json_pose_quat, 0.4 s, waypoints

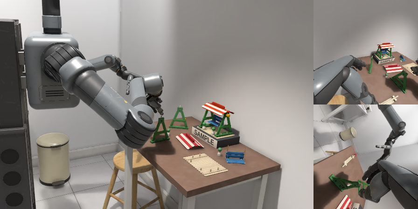R 490 46 162, 57 15 -81, -20 98 4, 24, tips 16 26 124, 25 67 125, 6 67 124, -13 40 66. L 468 303 185, 5 -64 -77, -100 -9 1, 96, tips 17 13 122, 29 -106 123, 6 -107 125, -18 -107 121. Base. Camera 35 -1147 579, 33 90 -29, 94 -34 5
{"right": {"position": [0.490, 0.046, 0.162], "rotation": [0.304, -0.088, 0.947, 0.050], "gripper": 0.024, "thumb": [0.016, 0.026, 0.124], "index": [0.025, 0.067, 0.125], "middle": [0.006, 0.067, 0.124], "ring": [-0.013, 0.040, 0.066]}, "left": {"position": [0.468, 0.303, 0.185], "rotation": [0.233, 0.695, -0.634, 0.247], "gripper": 0.096, "thumb": [0.017, 0.013, 0.122], "index": [0.029, -0.106, 0.123], "middle": [0.006, -0.107, 0.125], "ring": [-0.018, -0.107, 0.121]}, "base": [0.000, 0.000, 0.000]}

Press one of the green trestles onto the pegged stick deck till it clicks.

{"right": {"position": [0.495, 0.063, 0.151], "rotation": [0.328, -0.121, 0.935, 0.065], "thumb": [0.017, 0.027, 0.123]}, "left": {"position": [0.467, 0.303, 0.185], "index": [0.029, -0.106, 0.124]}}
